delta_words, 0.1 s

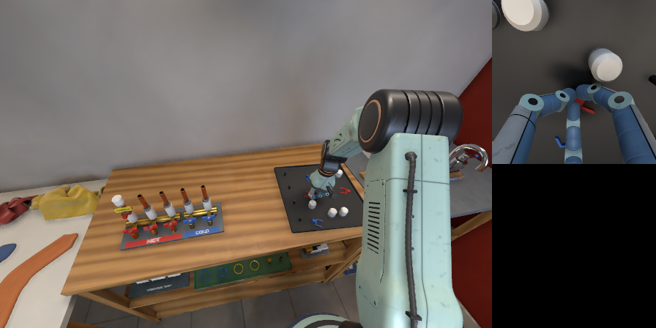R 301 681 488, 0 100 0, -91 0 41, 4, tips 0 -5 145, 11 5 146, -12 6 146. Base. Head -11 45. Camera 1561, 0 71 71, 100 0 0

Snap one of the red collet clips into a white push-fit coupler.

R left 2 up 7 near 1 cw 1 close 4t500509495i487493492m514494493 B500500500
